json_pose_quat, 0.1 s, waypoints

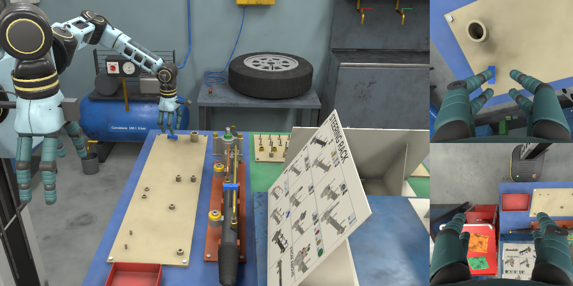R 308 -360 411, 0 0 -100, 0 100 0, 112, tips 19 -66 131, 19 66 131, -19 66 131, -19 -66 131. L 336 510 62, 0 0 -100, -31 -95 0, 26, tips 19 21 131, 19 -21 131, -19 -21 131, -19 21 131. Base. Camera 594 -893 757, -5 88 -47, 100 6 0
{"right": {"position": [0.308, -0.360, 0.411], "rotation": [0.001, 0.000, -1.000, -0.001], "gripper": 0.112, "thumb": [0.019, -0.066, 0.131], "index": [0.019, 0.066, 0.131], "middle": [-0.019, 0.066, 0.131], "ring": [-0.019, -0.066, 0.131]}, "left": {"position": [0.336, 0.510, 0.062], "rotation": [0.001, 0.988, -0.156, 0.002], "gripper": 0.026, "thumb": [0.019, 0.021, 0.131], "index": [0.019, -0.021, 0.131], "middle": [-0.019, -0.021, 0.131], "ring": [-0.019, 0.021, 0.131]}, "base": [0.000, 0.000, 0.000]}

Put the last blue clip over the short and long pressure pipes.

{"right": {"position": [0.308, -0.361, 0.411], "rotation": [0.000, 0.000, -1.000, -0.001]}, "left": {"position": [0.321, 0.541, 0.045], "rotation": [-0.004, 0.986, -0.166, 0.001]}}
